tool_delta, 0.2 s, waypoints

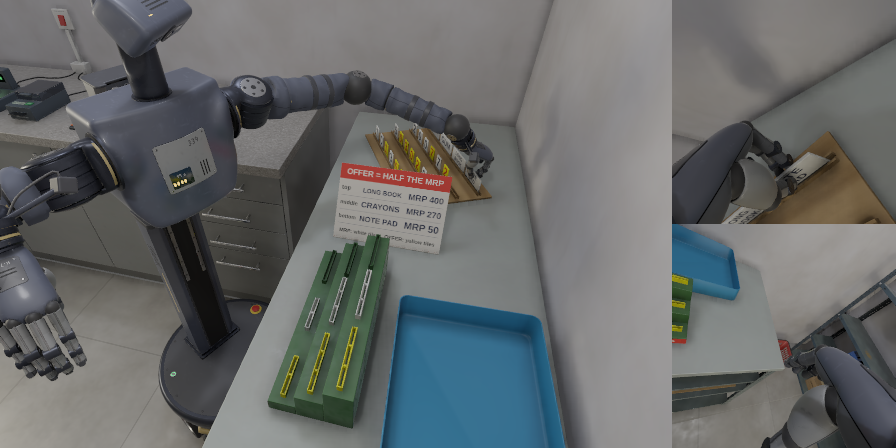R -392 486 333, 0 100 0, 61 0 -79, 96, tips 15 -12 123, 21 106 124, 4 106 125, -13 107 122, -28 104 102. L 436 738 1084, -2 98 20, -98 2 -18, 0, tips 15 -38 124, 24 -53 126, 6 -54 125, -10 -41 64, -21 -39 58. Base. Camera 1641, -1 66 76, 100 1 0

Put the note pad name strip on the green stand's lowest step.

R500500500t500500500 L494500472500500500500t501486495i499508497m500505497r500500497l501500497 B500500500
